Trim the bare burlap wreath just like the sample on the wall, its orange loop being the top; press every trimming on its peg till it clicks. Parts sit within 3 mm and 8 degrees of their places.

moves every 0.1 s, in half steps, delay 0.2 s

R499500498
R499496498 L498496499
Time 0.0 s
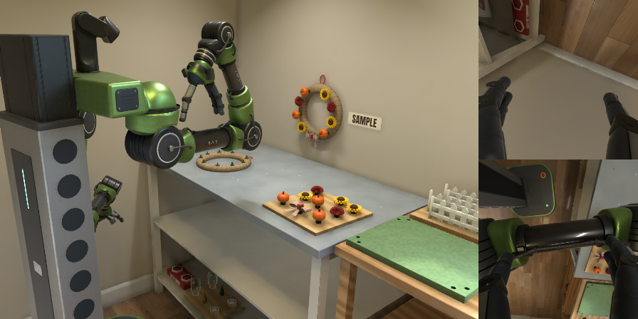C517 R473559552500600500566500575126t500425646i512574647m488574647e504583588 L355709661496588548433533433126t500575645i512426647m488426647e356663561

R499488498e500490500 L498488499e500490500
R498476499e500478500 L499476498e500476500
R498462499e500464500 L501462498e500460500
R499450498e500452500 L501450498e500450500
R499438498e500440500 L500438500e499446502
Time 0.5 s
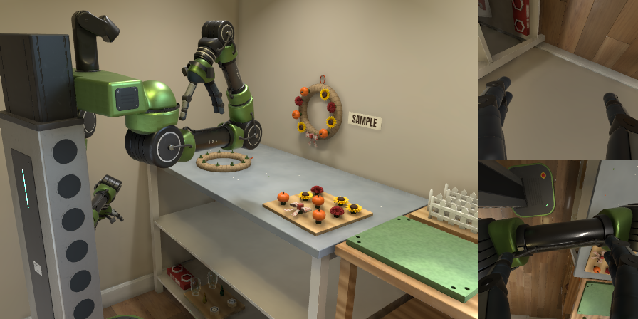C517 R473557552500600500566500575126t500425646i512574647m488574647e504582588 L355707661496588548433533433126t500575645i512426647m488426647e357662562

R499432498e502434501 L498432499e499444502
R499432498e500434500 L498432499e499444502
R499438498e500440500 L498438499e499444502
R499442498e500444500 L500440500e499444502
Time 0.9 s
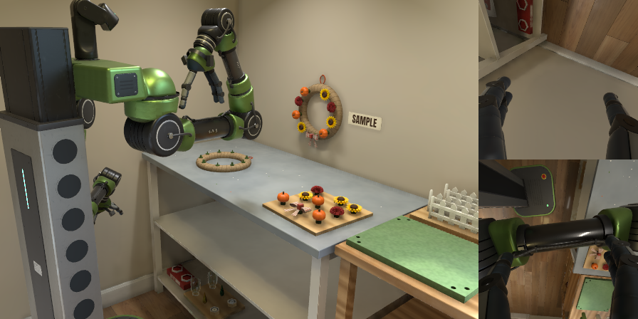C517 R473548552500600500566500575126t500425646i512574647m488574647e504572588 L355698661496588548433533433126t500575645i512426647m488426647e356654562

R499442498e500444500 L500442500e499444502
R498446499e500448500 L501444498e500444500
R498444499e500446500 L499444498e500444500
R498444499e500446500 L499444498e500444500
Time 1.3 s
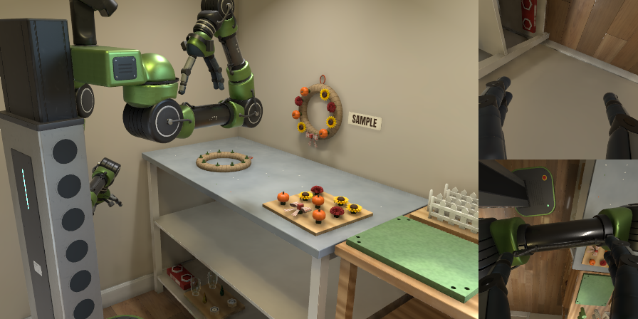C517 R473538552500600500566500575126t500425646i512574647m488574647e504562588 L355688661496588548433533433126t500575645i512426647m488426647e357644562

R499444498e500446500 L498446499e500444500
R499444498e500446500 L500446500e500444500
R499442498e500444500 L500442500e499444502
R499444498e500446500 L501442498e499444502
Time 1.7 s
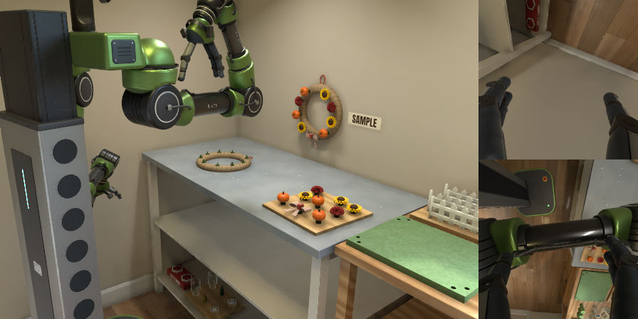C517 R473529552500600500566500575126t500425646i512574647m488574647e504553588 L355679661496588548433533433126t500575645i512426647m488426647e357635562

R499444498e500446500 L499442498e500444500
R499446498e500448500 L499444498e500444500
R499446498e500446500 L498444499e500444500
R499444498e500446500 L500444500e499444502
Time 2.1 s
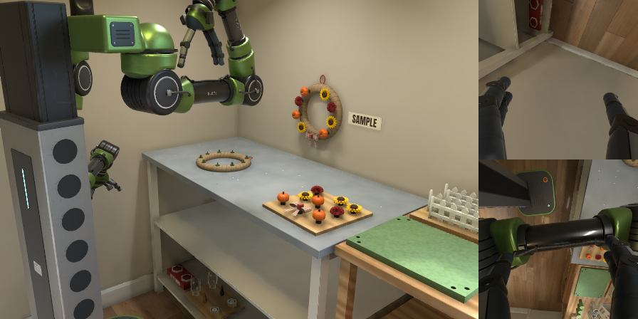C517 R473520552500600500566500575126t500425646i512574647m488574647e504544588 L355670661496588548433533433126t500575645i512426647m488426647e356626562

R499448498e500450500 L500448500e500444500
R499456498e498458499 L500458500e500444500
R499470498 L499470498e500458500
L499484498
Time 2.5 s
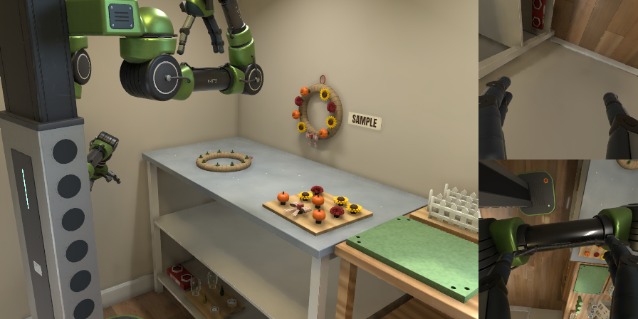C517 R473511552500600500566500575126t500425646i512574647m488574647e504536588 L355661661496588548433533433126t500575645i512426647m488426647e356617562

hold
hold
R501496496500502500500 L501494502502500499500t500499500i500501500m500501500
R511496485500512500500 L506482523509496497500t500491500i500509500m500509500
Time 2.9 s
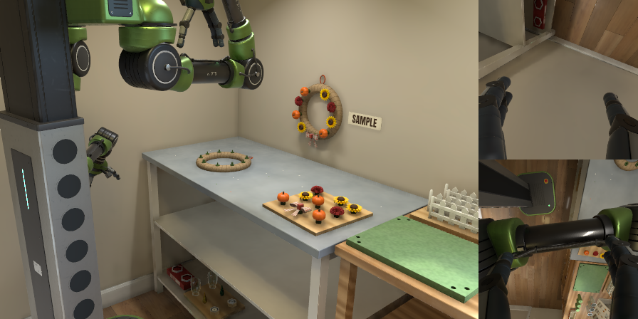C517 R473508552500600500566500575126t500425646i512574647m488574647e504532588 L355658661496588548433533433126t500575645i512426647m488426647e356612561

R525496472500524500500 L515466548518492495500t500488500i500512500m500512500
R539498455500536500500 L527444577530486492500t500489500i500511500m500511500
R548498445500544500500 L536428595537482488500t500489500i500511500m500511500
R549498435500550500500 L542418603542480486500t500489500i500511500m500511500
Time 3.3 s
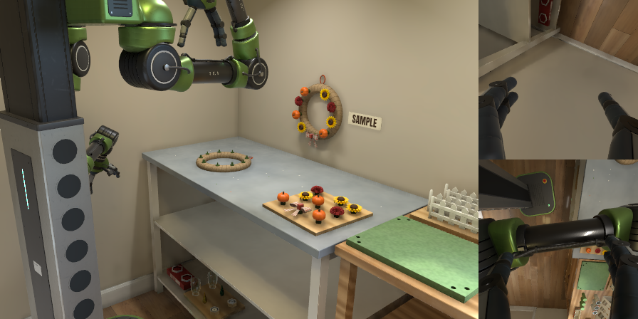C517 R475507550500600500572500570126t500425646i512574647m488574647e507532585 L356655666497585552436538434112t500565646i512436647m488436647e357612563

R544498432500552500500 L544412603543478482500t500489500i500511500m500511500
R537498427500552500500 L548410598544478480500t500489500i500511500m500511500
R531498426500550500500 L549408592542478477500t500489500i500511500m500511500
R525496424500550500500 L553408587539478476500t500489500i500511500m500511500
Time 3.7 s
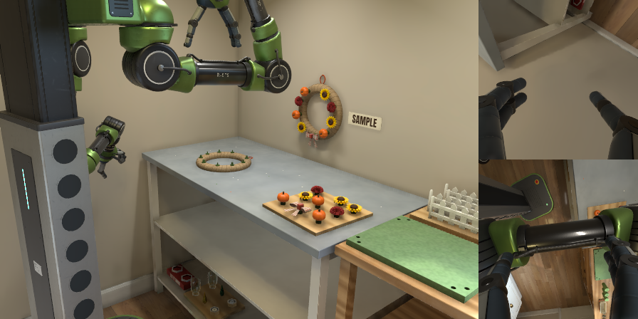C517 R482507541500600500586500551126t500425646i512574647m488574647e523532566 L362644681496574568445555437090t500554646i512447647m488447647e357615572

R521496423500550500500 L554408583537478474500t500489500i500511500m500511500
R515496421498552499500 L557408576536478471500t500496500i500503500m500503500
R512498420498552499500 L558408570535478469500t500485497i500512498m500512498
R505498420498552499500 L558408564533478466500t500497499i500502499m500502499
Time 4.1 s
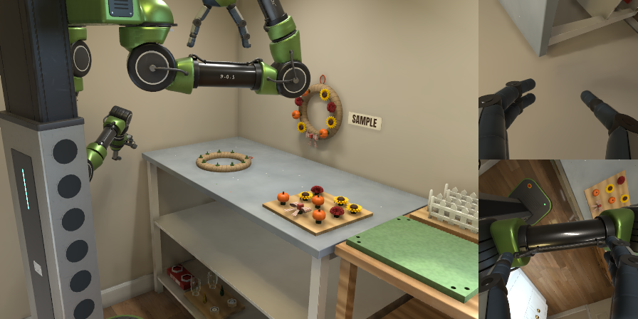C517 R487507528499600500598500521126t500425646i512574647m488574647e534531541 L372627697494556583464576446061t500540646i512461647m488461647e359616583

R499498420500550500500 L560410558532478464500t500485497i500512498m500512498
R494498429500546500500 L562414552528480463500t500504501i500498501m500498501
R491498439500538500500 L565416547526480462500i500498501m500498501
R491498460500524500500 L566420543523480459500
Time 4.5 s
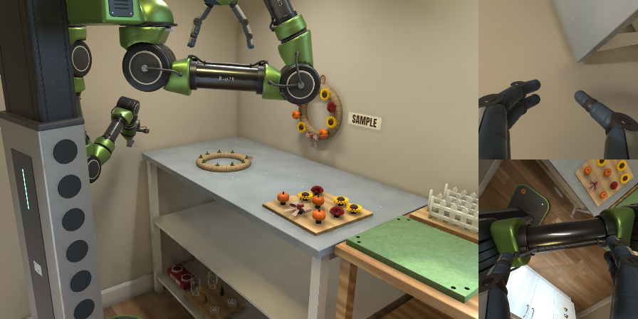C517 R489507515499600500600501492126t500425646i512574647m488574647e537531515 L382612708492541591486590458043t500529644i512469645m488469645e362616593

L568424539521480458500
L569430533518480455500
L571434528514480454500
L575440523510482453500
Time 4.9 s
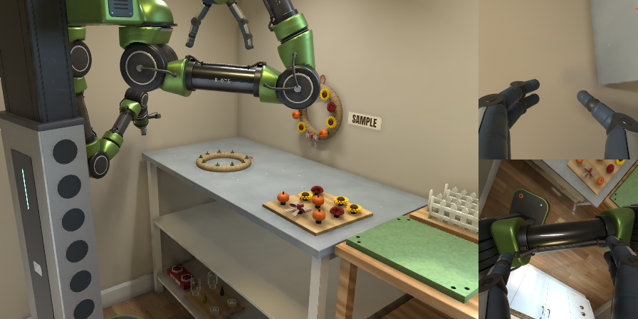C517 R488507508499600500598501479126t500425646i512574647m488574647e535531499 L393598715489531594511595470053t500536645i512466647m488466647e367615603

R496498499 L576444517508482452500
L578450511504482453500
L581454508500482452500
L585462503495484453500
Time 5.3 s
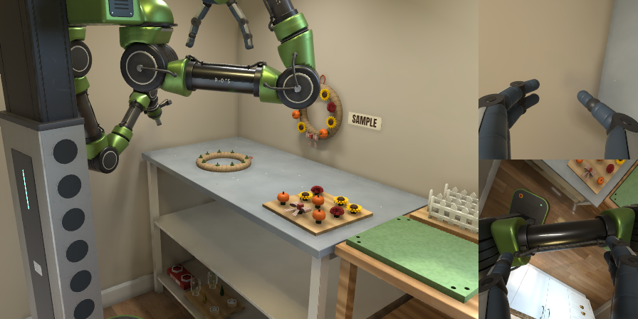C517 R488507508499600500598501479126t500425646i512574647m488574647e535531498 L406589718486529595538590478054t500536645i512465647m488465647e373613611

L588468499494484452500
L592474494491484453500
L593478490487484452500
R496498499500502500500 L596484485483486453500
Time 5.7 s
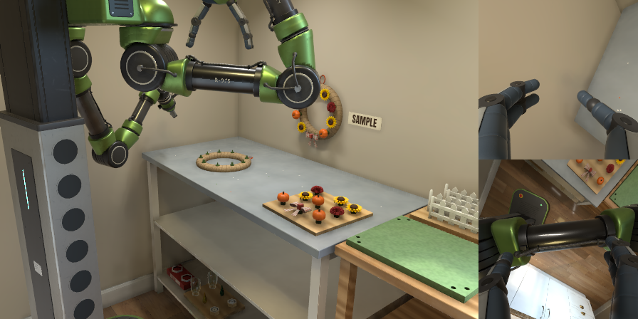C517 R488507508499600500598501479126t500425646i512574647m488574647e535531498 L418584719485534593560578481054t500536645i512465647m488465647e380609618

L596492479480486456500
L600498474475486457500
L602502468473486458500
L603508462470486462500
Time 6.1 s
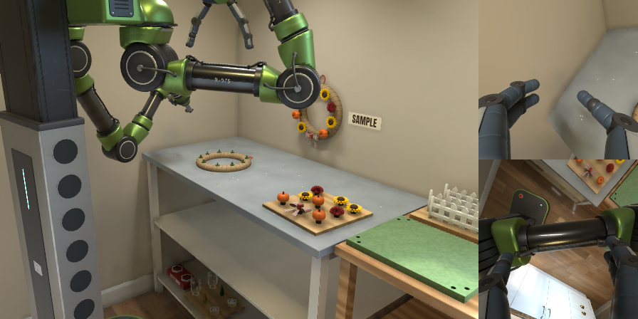C517 R488507508499600500598501478126t500425646i512574647m488574647e535531498 L436581716487547587581556482054t500536645i512465647m488465647e388606623

L603512456467486463500
L604518448464486466500
L603520443462486468500
L601524436461486471500
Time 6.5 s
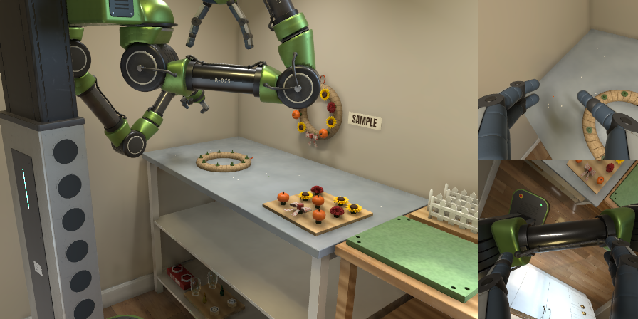C517 R488507508499600500598501478126t500425646i512574647m488574647e535531498 L453583710492563577592534481054t500536645i512465647m488465647e396601626

L601528430458486473500
L598530425457486477500
L593534420456486480500
L591534415455486484500
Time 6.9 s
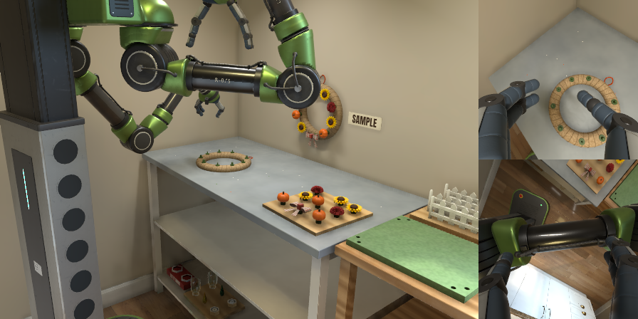C517 R488507508499600500598501478126t500425646i512574647m488574647e535531498 L468587700497578563597517483054t500536645i512465647m488465647e403597626

L588536410452486486500
L583536406452484487500
L578540402452484492500
L572540399451484496500
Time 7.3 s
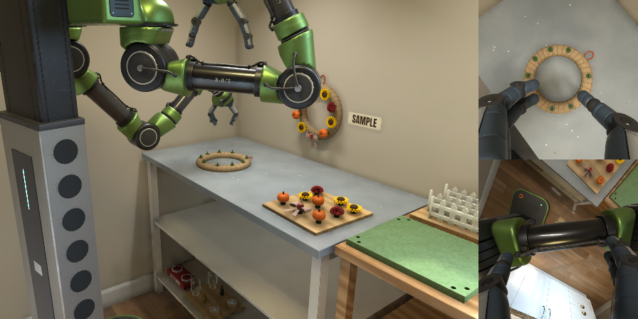C517 R488507508499600500598501478126t500425646i512574647m488574647e535531498 L486594684501593538599503490054t500536645i512465647m488465647e410594625

L566540399452484498500
L557534409458486500500
L543526425466488500500
L525516451479492500500
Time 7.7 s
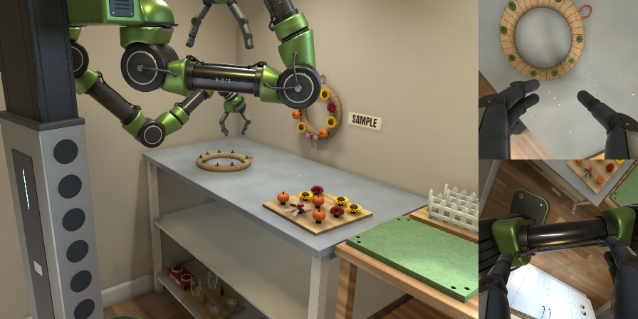C517 R488507508499600500598501478126t500425646i512574647m488574647e535531498 L496600669501599515600500498054t500536645i512465647m488465647e416591623

hold
hold
hold
hold
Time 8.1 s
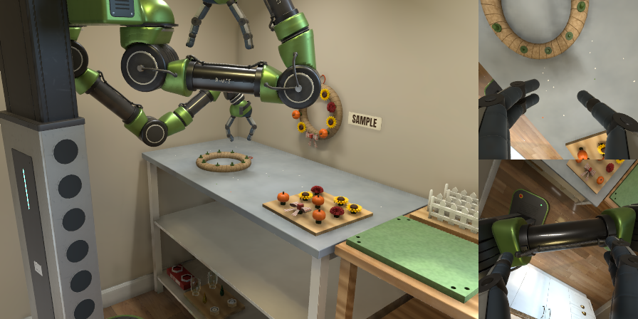C517 R488507508499600500598501478126t500425646i512574647m488574647e535531498 L502604659500600500600500504054t500536645i512465647m488465647e418589622

hold
hold
R494498500 L496498499
L494498500
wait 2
R496498499
hold
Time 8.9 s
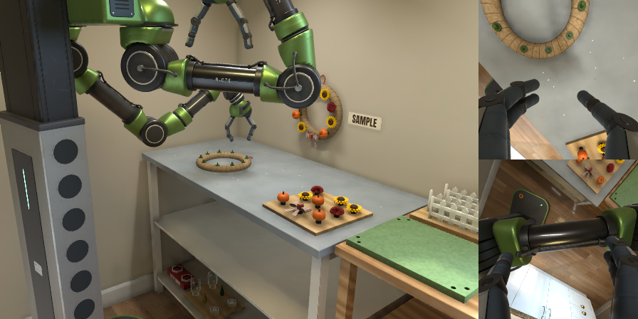C517 R488507509499600500598501478126t500425646i512574647m488574647e535531498 L502604659500600500600500504054t500536645i512465647m488465647e418589622

hold
B500497498
B502489493
L499498498 B504478486
B506466479
B507456473
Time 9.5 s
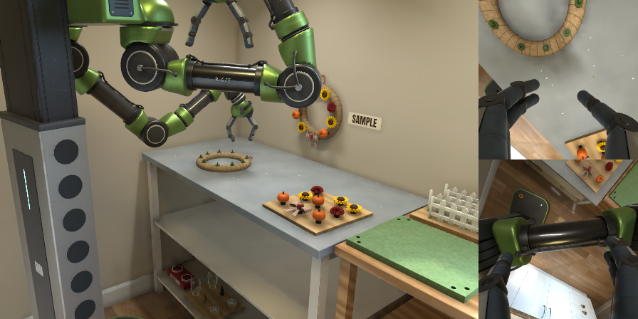C517 R488506507500600500597500477126t500425646i512574647m488574647e536531496 L505604657500600500600500502054t500536645i512465647m488465647e420589620

B508448468
B508443464
B508441463
B508442464
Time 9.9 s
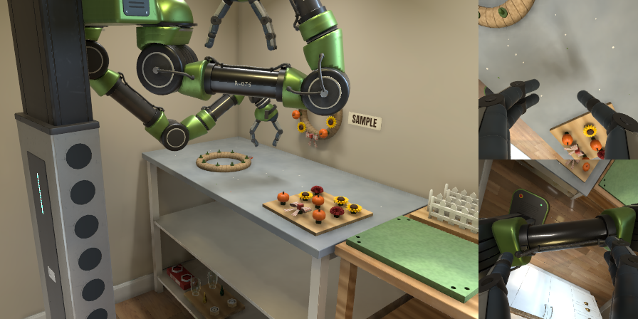C517 R500506491499600500595501470126t500425646i512574647m488574647e547531476 L527604640500600500600500496054t500536645i512465647m488465647e440589609

B508446466
B507452470
B506461475
B504472482
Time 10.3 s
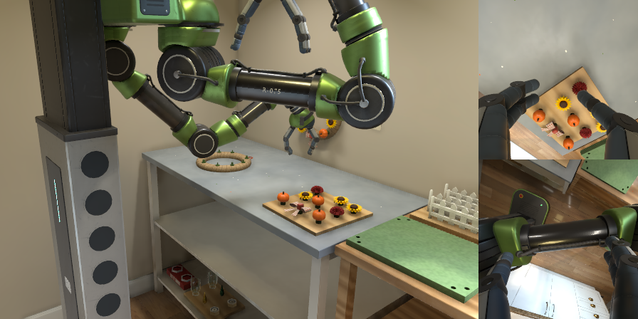C517 R515507465499600501592501461126t500425646i512574647m488574647e560530446 L556604611500600500599500485054t500536645i512465647m488465647e467589590

B503484490
hold
hold
R494498505
